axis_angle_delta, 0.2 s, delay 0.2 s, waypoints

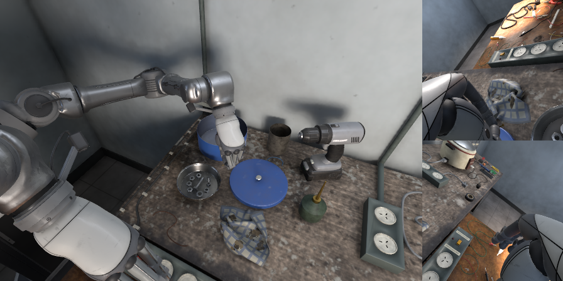R 624 37 300, 0 0 -100, 100 0 0, 104, tips 9 -10 133, 25 112 135, 7 113 135, -11 113 131. L 618 412 140, 1 -1 -100, -74 67 -1, 0, tips 19 -46 122, 19 -58 124, 7 -49 68, -11 -47 60. Camera 807 -17 688, -35 63 -69, 89 46 -3

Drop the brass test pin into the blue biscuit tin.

right rotation: 0.33 -0.94 -0.12 0.1
left position: -3.4 5.6 0.9; rotation: 0.09 0.03 1.00 5.0; thumb: 0.1 -0.8 -0.3; index: 0.1 0.7 -0.3; middle: 0.0 0.1 0.1; ring: 0.0 0.1 0.1
